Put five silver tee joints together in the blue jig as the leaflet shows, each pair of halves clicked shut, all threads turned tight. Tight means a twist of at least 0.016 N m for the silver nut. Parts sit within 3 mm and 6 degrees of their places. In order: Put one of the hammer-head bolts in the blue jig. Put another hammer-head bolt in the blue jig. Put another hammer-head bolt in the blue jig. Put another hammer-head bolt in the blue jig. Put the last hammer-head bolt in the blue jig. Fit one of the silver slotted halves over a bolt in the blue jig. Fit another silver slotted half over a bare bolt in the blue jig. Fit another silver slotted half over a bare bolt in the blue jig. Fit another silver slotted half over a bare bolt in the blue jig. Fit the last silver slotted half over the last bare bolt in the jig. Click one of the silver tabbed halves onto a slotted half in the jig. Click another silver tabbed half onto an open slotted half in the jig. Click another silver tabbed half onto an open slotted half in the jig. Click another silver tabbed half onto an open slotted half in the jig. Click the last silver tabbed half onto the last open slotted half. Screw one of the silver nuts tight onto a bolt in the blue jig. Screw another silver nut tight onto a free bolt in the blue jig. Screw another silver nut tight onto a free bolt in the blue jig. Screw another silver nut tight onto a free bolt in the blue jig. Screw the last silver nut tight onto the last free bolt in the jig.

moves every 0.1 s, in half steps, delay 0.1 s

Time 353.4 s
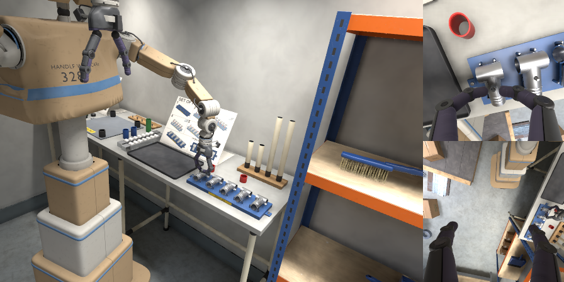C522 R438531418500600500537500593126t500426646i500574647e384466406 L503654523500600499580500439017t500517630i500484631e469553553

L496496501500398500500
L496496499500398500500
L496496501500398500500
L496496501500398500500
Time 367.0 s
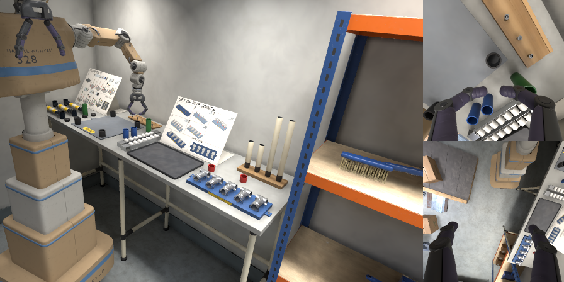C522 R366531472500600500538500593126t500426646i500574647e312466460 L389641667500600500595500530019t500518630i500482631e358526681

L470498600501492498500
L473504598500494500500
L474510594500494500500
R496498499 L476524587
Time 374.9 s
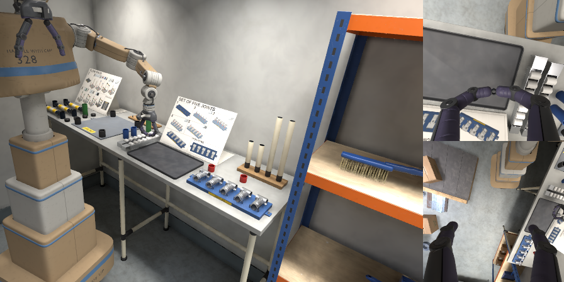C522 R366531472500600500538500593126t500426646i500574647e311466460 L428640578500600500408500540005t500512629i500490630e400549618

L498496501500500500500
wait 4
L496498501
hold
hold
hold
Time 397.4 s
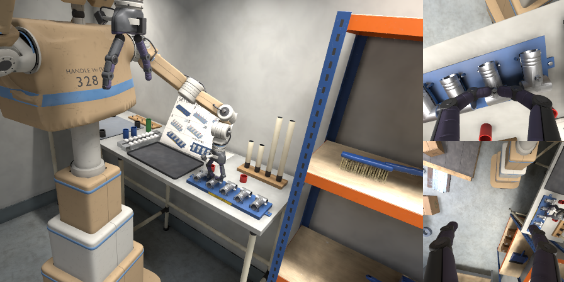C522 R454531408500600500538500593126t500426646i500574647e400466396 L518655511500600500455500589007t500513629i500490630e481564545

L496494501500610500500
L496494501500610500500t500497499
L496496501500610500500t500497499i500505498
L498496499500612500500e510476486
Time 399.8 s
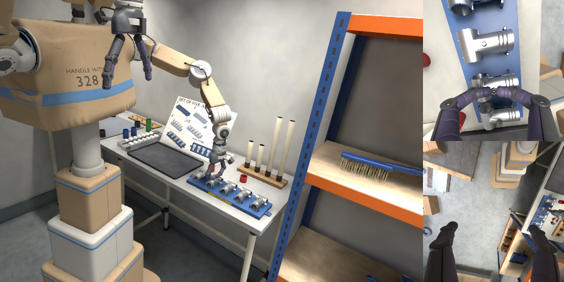C522 R454531408500600500538500593126t500426646i500574647e400466396 L518655511500600500432500427006t500512630i500489630e489545539

L498496501501494498500
L498494501501486498500t500499499i500502499
L496494501500462500500t500501500i500499500
L496494501500436500500t500503500i500497500
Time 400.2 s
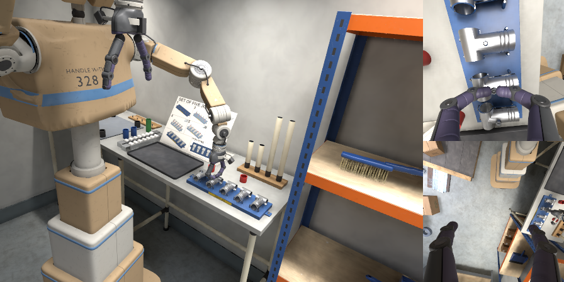C522 R454531408500600500538500593126t500426646i500574647e400466396 L518655512500600500438500422007t500512630i500489630e489546539

L496494501500412500500t500505500i500496500
L498492501500396500500t500504500i500496500
L496494501500388500500t500502500
L496496499500390500500i500498500
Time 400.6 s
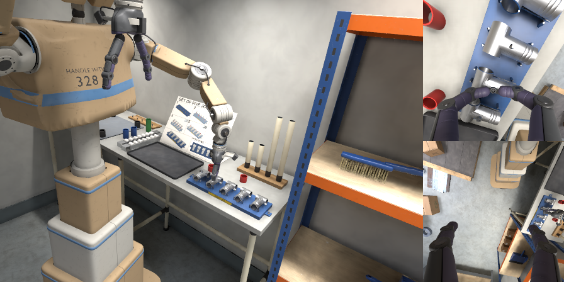C522 R454531408500600500538500593126t500426646i500574647e400466396 L518654512500600500501500400015t500517630i500485631e488549542

L496498501500388500500
L496496501500386500500
L496496501500388500500
L496498501502390501500
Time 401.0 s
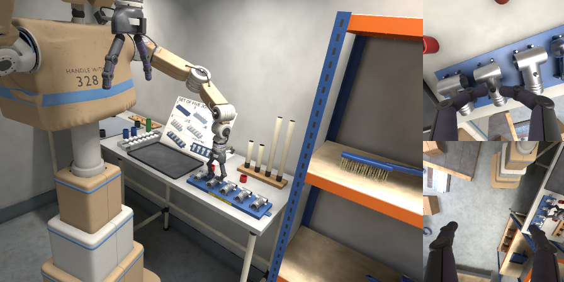C522 R454531408500600500538500593126t500426646i500574647e400466396 L518654512500600499575500434017t500517630i500484631e487553544

L496498501502388501500
L496496499501390498500
L496496499501390498500
L496496501500388500500
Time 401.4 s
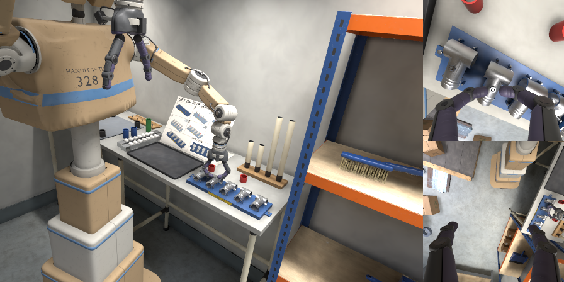C522 R454531408500600500538500593126t500426646i500574647e400466396 L518654511501600500599499511017t500517630i500484631e485557544

L496496501500390500500
L496496501500388500500
L496496499500390500500
L496496499500388500500
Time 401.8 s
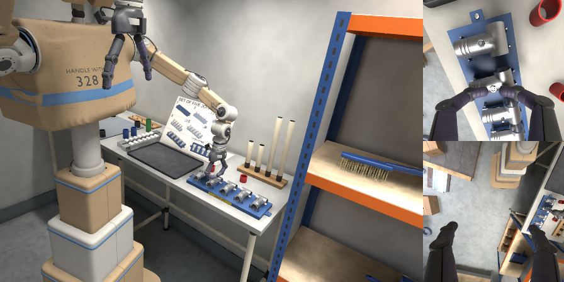C522 R454531408500600500538500593126t500426646i500574647e400466396 L519654512500600500558500582017t500517630i500484631e483560545

L494498500500390500500
L496496501500390500500
L496496501500388500500
L496498501500388500500
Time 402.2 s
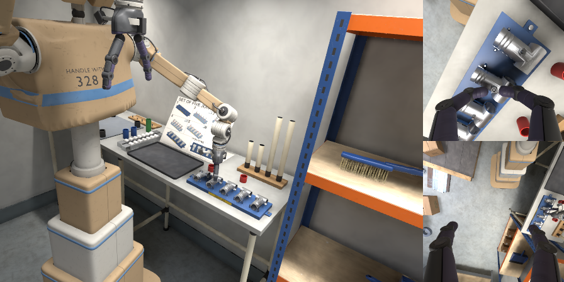C522 R454531408500600500538500593126t500426646i500574647e400466396 L519654512500600500479500598017t500517630i500484631e482563545

L496498501500388500500
L496498499500390500500
L496500499500388500500
L496500499500398500500
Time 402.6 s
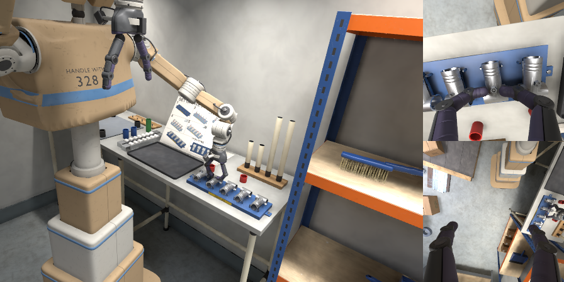C522 R454531408500600500538500593126t500426646i500574647e400466396 L518654511500600500413500549017t500517630i500484631e480566545

L498498501501438498500
L496498501501478498500
hold
hold
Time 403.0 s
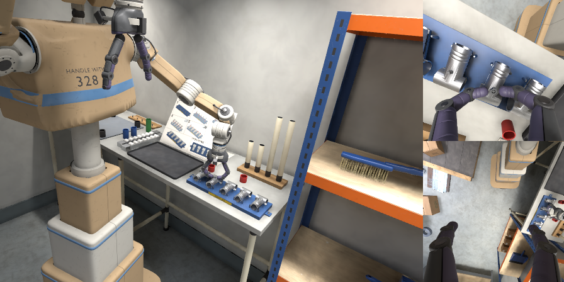C522 R454531408500600500538500593126t500426646i500574647e400466396 L518655512500600500401500512017t500517630i500484631e479568545

L498496501500506500500t500495500i500505500
L498496501500514500500
L496496501500538500500t500495500i500505500
L496496501500564500500t500501500i500501499
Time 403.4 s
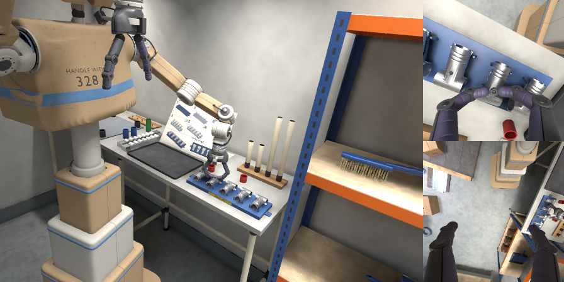C522 R454531408500600500538500593126t500426646i500574647e400466396 L518655512500600500402500520010t500513630i500486631e479567545

L496496501500588500500t500500499i500504497
L496496501500604500500t500498498i500506496
L498494501500610500500
L498494501500612500500t500497499
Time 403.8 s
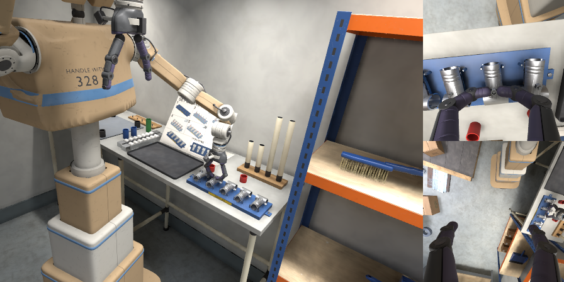C522 R454531408500600500538500593126t500426646i500574647e400466396 L518655512500600500436500577007t500513629i500490629e481565544

L496496499498612499500t500497499i500504499
L496496501500612500500
L498496501500612500500t500497499
L498496501500612500500i500504499e511478489
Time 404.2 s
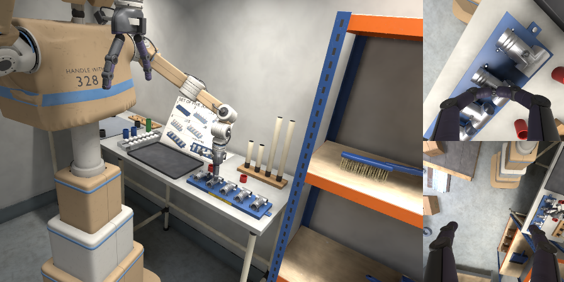C522 R454531408500600500538500593126t500426646i500574647e400466396 L518655512500600500515500599005t500512629i500490629e482562544

L498496499500610500500t500497499
L496496501500612500500
L496496499500612500500t500497499i500505498
L496498501500612500500
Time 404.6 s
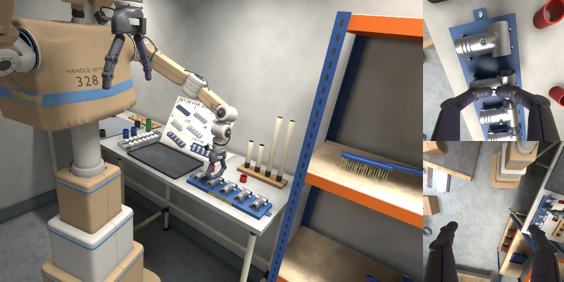C522 R454531408500600500538500593126t500426646i500574647e400466396 L518655512500600500583500555004t500511629i500491629e485558544

L496496499500612500500
L496496501500610500500
L496496501500612500500
L496498501500614500500
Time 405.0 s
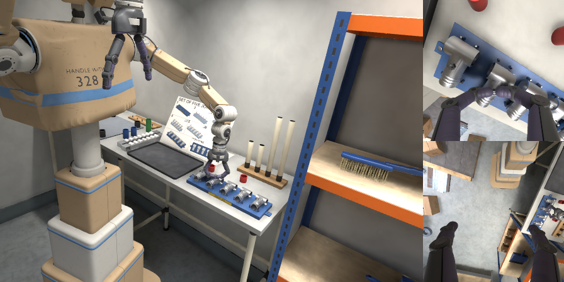C522 R454531408500600500538500593126t500426646i500574647e400466396 L519655512500600500597500475003t500511629i500491629e486555543

L496498499500610500500
L496496499500610500500
L496496501500612500500
L496496499500614500500
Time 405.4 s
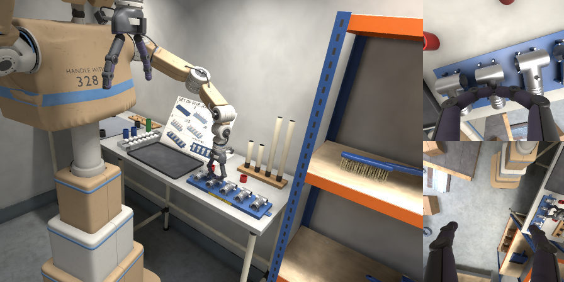C522 R454531408500600500538500593126t500426646i500574647e400466396 L519655512500600500546500411003t500511629i500491629e487551542

L496496499498610499500
L496496501498610499500
L496498501500610500500
L498496501500602500500
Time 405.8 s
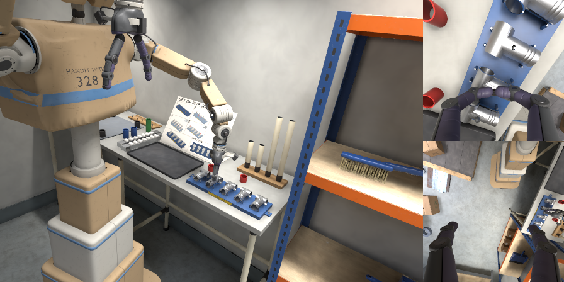C522 R454531408500600500538500593126t500426646i500574647e400466396 L518655512500600500465500406003t500511629i500491629e489547540

L498496501500564500500
hold
Li500503499
Lt500499500i500501500
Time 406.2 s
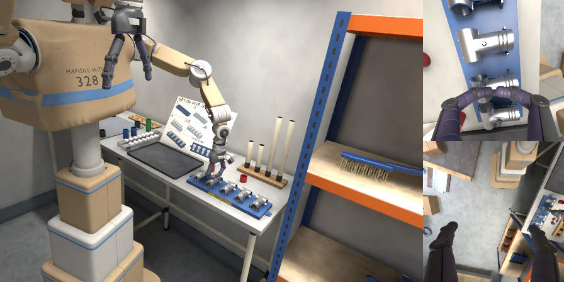C522 R454531408500600500538500593126t500426646i500574647e400466396 L518655511500600500432500427003t500511629i500492629e489545539

hold
L496496501500496500500i500501500
L496496501500488500500t500501500i500499500
L498496501501462498500t500503499i500497499
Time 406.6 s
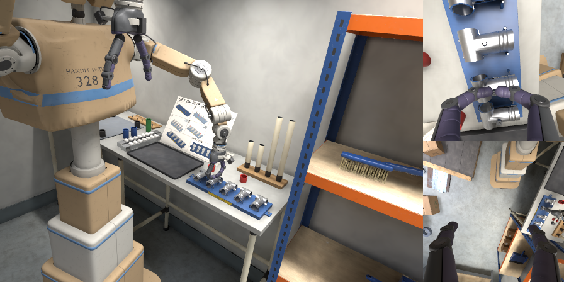C522 R454531408500600500538500593126t500426646i500574647e400466396 L518655511500600500434500425004t500511629i500491630e489545539

L498496501501436498500t500505499i500495499
L496494501500412500500t500506500i500493500
L496492501500396500500t500503501
L496494501500388500500i500497501
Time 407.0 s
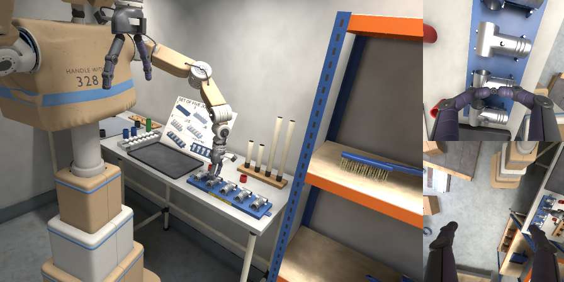C522 R454531408500600500538500593126t500426646i500574647e400466396 L518654512500600500481500402015t500517629i500485630e488548541

L496496499500390500500
L496498501500388500500
L496498501500390500500
L496496501500388500500
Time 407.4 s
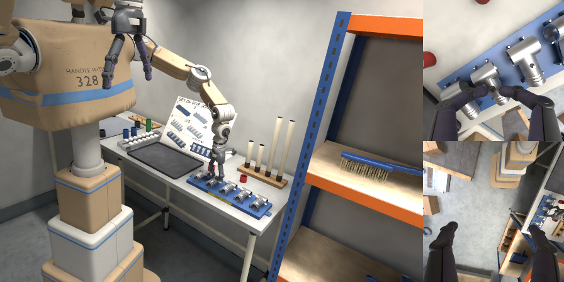C522 R454531408500600500538500593126t500426646i500574647e400466396 L518654512500600500560500420017t500517630i500483630e487552543

L496496501502388501500
L496496501502390501500
L496496499500388500500
L496498499500392500500
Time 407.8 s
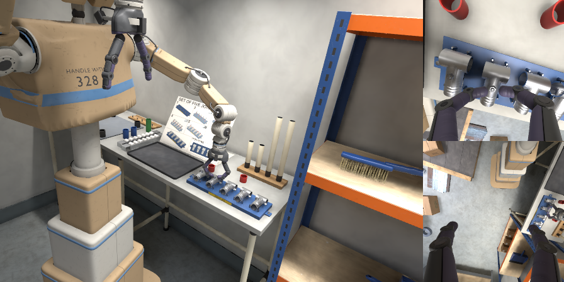C522 R454531408500600500538500593126t500426646i500574647e400466396 L518654512500600500600500491017t500517630i500483630e485556544

L496498501500388500500
L496496499500388500500
L496496501500390500500
L494496500502390501500
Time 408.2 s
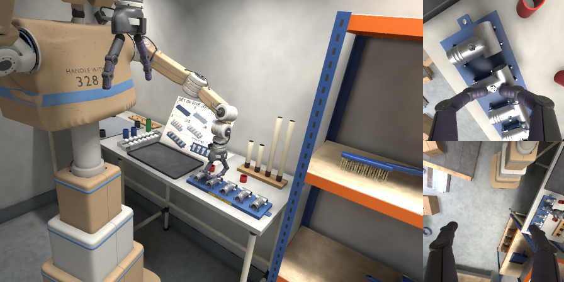C522 R454531408500600500538500593126t500426646i500574647e400466396 L519654511500600499573500568017t500517630i500483630e484560545

L496496501502390501500
L496496499500390500500
L496496499501390498500
L496498501501388498500
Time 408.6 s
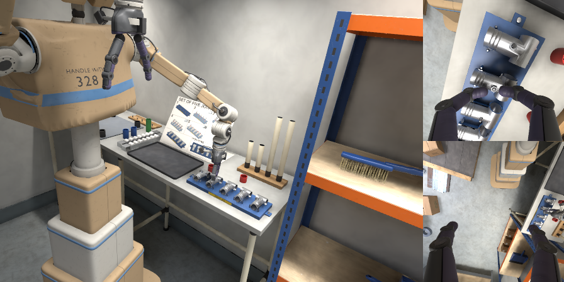C522 R454531408500600500538500593126t500426646i500574647e400466396 L518654511500600500499500600017t500517630i500483630e482563545

L496496501500388500500
L496498501500386500500
L496500499500388500500
L496500499500388500500
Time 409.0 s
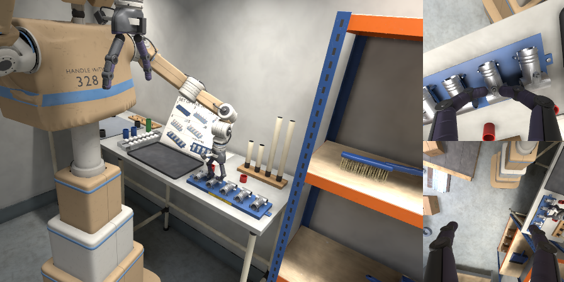C522 R454531408500600500538500593126t500426646i500574647e400466396 L518654512500600500425500566017t500517630i500483630e480566545

L496500501500398500500
L498498501501434498500
hold
hold
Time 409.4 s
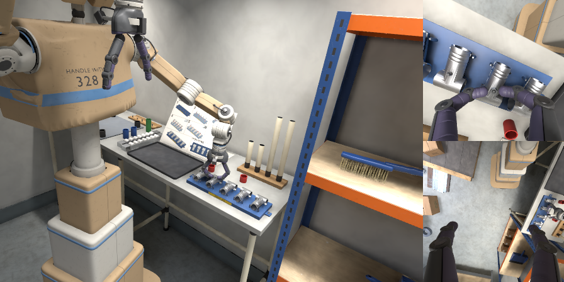C522 R454531408500600500538500593126t500426646i500574647e400466396 L518655512500600500401500512017t500517630i500483630e479568545

L496496501500500500500
hold
L496496499500502500500t500494500i500505500
L496496499500506500500
L496496499500514500500i500505500
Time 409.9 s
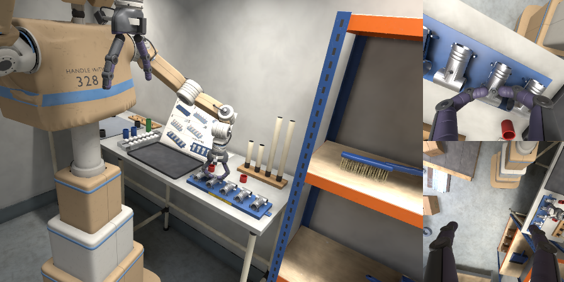C522 R454531408500600500538500593126t500426646i500574647e400466396 L518655511500600500401500514011t500513630i500486631e479567545

L496496501500538500500t500501500i500501499
L496496501500562500500t500500499i500504497
L498496501500588500500t500498498i500506496
L498496501498604499500i500505497
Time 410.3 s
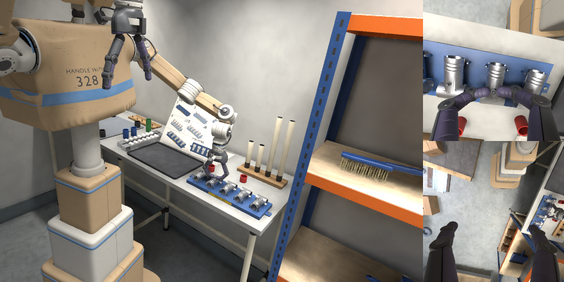C522 R454531408500600500538500593126t500426646i500574647e400466396 L518655511500600500417500555007t500513629i500489629e480566544

L498496501498608499500t500497499i500504499
L496496501500612500500t500497499e511478491
L496496501500612500500
L498496501500610500500t500497499i500504499
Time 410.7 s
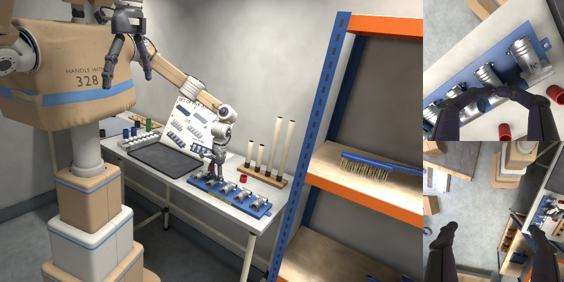C522 R454531408500600500538500593126t500426646i500574647e400466396 L518655511500600500484500599005t500512629i500490629e482563544

L496496501500610500500
L496496501500610500500
L496496501500612500500t500497499
L498496501500610500500
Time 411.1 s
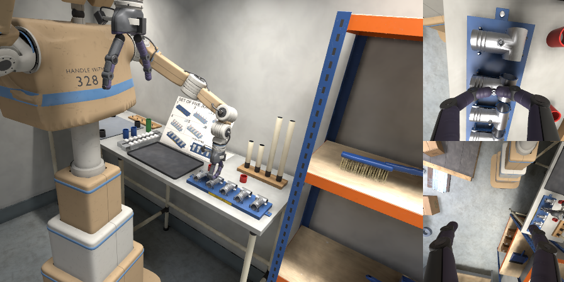C522 R454531408500600500538500593126t500426646i500574647e400466396 L518655512500600500562500579005t500511629i500490629e484560544

L496498501500614500500
L496498499500612500500
L496496499500610500500i500505498
L496496499500612500500
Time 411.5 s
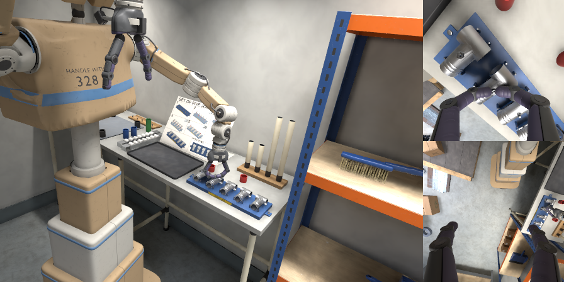C522 R454531408500600500538500593126t500426646i500574647e400466396 L518655512500600500600500507005t500511629i500490629e485557543

L496496501498612499500
L496498501498610499500
L496498501500612500500
L496496499500614500500
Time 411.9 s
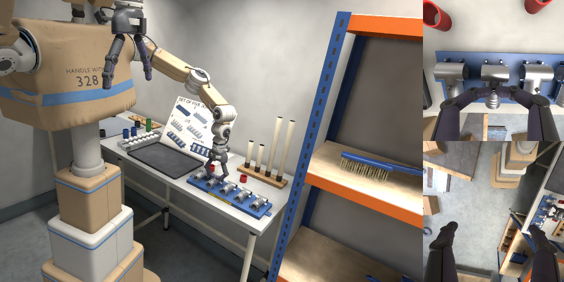C522 R454531408500600500538500593126t500426646i500574647e400466396 L518655512500600500571500430005t500511629i500490630e487553542

L496496499500610500500
L498496499501612498500
L498498501501610498500
L496498501500610500500
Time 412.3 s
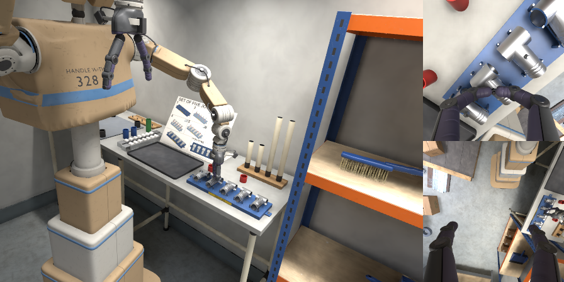C522 R454531408500600500538500593126t500426646i500574647e400466396 L518655512500600501496501400005t500511629i500490630e488549541

L496496499500612500500
L496496501500606500500
L498496501500566500500
hold
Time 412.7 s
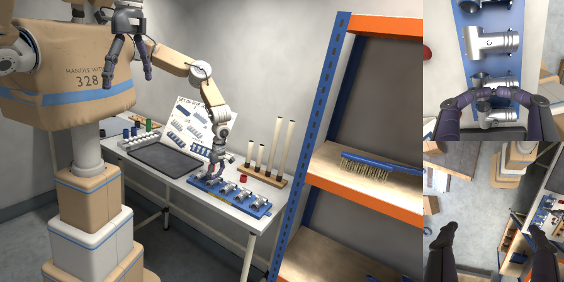C522 R454531408500600500538500593126t500426646i500574647e400466396 L518655511500600501433501426005t500511630i500490630e489545539

L498498501500502500500
hold
hold
L496496501500496500500t500497499
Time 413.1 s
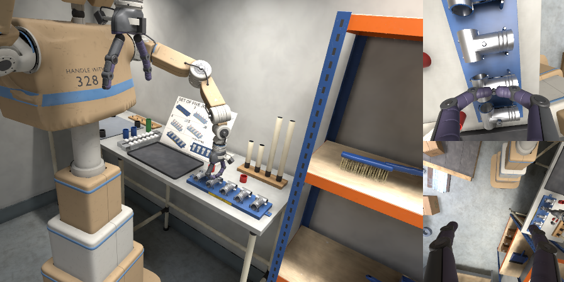C522 R454531408500600500538500593126t500426646i500574647e400466396 L518655511500600500432501427005t500511630i500490630e489545539

L496496501500486500500t500499499i500502499
L498496501500462500500t500501500i500499500
L498494501498436499500t500504500i500497500
L496494501500412500500t500505500i500495500
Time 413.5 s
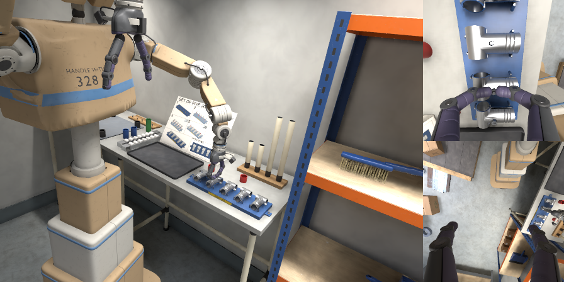C522 R454531408500600500538500593126t500426646i500574647e400466396 L518654512500600500454500411007t500513630i500489630e489546540

L496494501500396500500
L496496501500392500500i500496500
L496496501500388500500
L496496501500390500500
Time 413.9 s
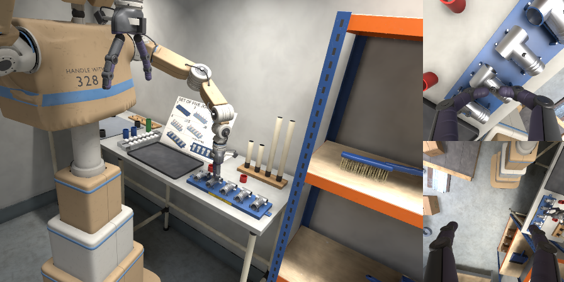C522 R454531408500600500538500593126t500426646i500574647e400466396 L518654511500600500532500405016t500516630i500484630e488550542

L496496501502388501500i500499501
L496496499502388501500
L496496499500388500500
L496498501501388498500
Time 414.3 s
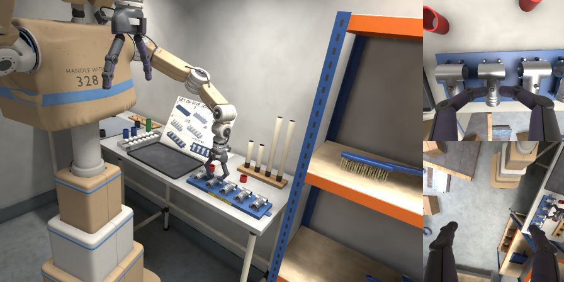C522 R454531408500600500538500593126t500426646i500574647e400466396 L518654511500600500592500461017t500517630i500483631e486554543

L496498501502390501500
L496496501500388500500
L494496500500390500500
L496496501500388500500
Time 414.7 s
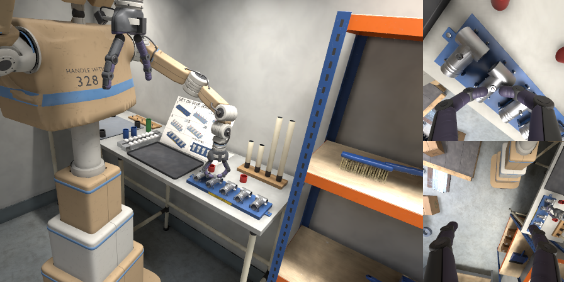C522 R454531408500600500538500593126t500426646i500574647e400466396 L518654512500600500591500542017t500517630i500483631e485558545

L496496499500390500500
L496496501500388500500
L496496499500388500500
L496498501502388501500
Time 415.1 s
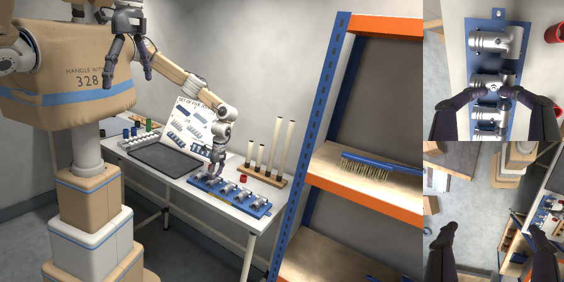C522 R454531408500600500538500593126t500426646i500574647e400466396 L519654512500600500529500596017t500517630i500483631e483561545

L496498499502390501500
L496496501500386500500
L496496501500390500500
L496498501500392500500
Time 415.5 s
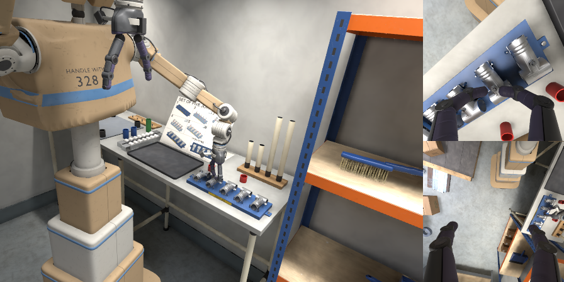C522 R454531408500600500538500593126t500426646i500574647e400466396 L518654512500600500449500586017t500517630i500483631e481564545

L496500499501390498500
L496500499501390498500e495506495
L496500499500396500500
L496498501500434500500
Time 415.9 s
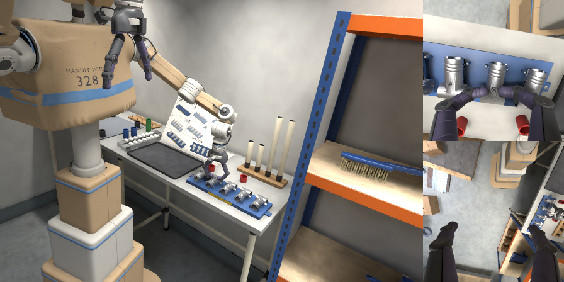C522 R454531408500600500538500593126t500426646i500574647e400466395 L519655511500600500403500523017t500517630i500483631e480566544

L496496501500474500500
hold
hold
L496496501500506500500t500495501i500505500
